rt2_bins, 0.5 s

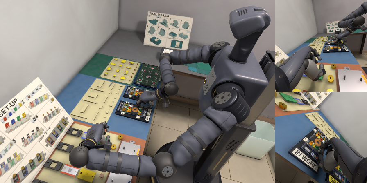R 418 24 10, 16 -8 -98, 98 12 15, 0, tips 18 36 106, 19 54 108, 7 45 64, -10 42 57, -22 41 52. L 520 309 69, -34 -53 -78, -43 82 -38, 4, tips 18 -34 107, 18 -61 108, 6 -43 73, -10 -40 66, -21 -39 59. Base. Camera 330 800 790, 13 -75 -65, -96 -25 10

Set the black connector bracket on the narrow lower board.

0 128 128 128 128 128 128 239 128 122 130 127 134 130 128 128 128 128 128 128 128 128 128 128 128 128 128 128 128 245 128 128 128 128 128 128 128 128 128 128 128 128 128 128 128 128 128 128
